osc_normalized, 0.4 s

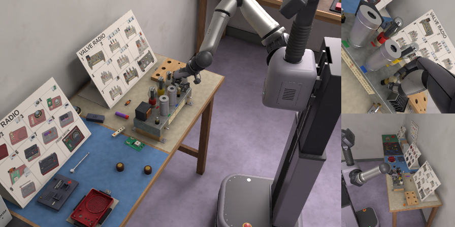R 474 -78 132, 0 0 -100, 99 -15 0, 8, tips 13 26 104, 13 55 105, 5 37 61, -8 35 54. Base. Camera 311 1227 1289, 11 -70 -71, -99 -16 1

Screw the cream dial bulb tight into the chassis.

[-0.001, 0.002, -0.004, 0.000, 0.000, 0.000, 0.95, -0.079, 0.042, -0.003, 0.078, -0.041, -0.003, 0.000, 0.000, 0.000, 0.000, 0.000, 0.000, 0.000, 0.000, 0.000]
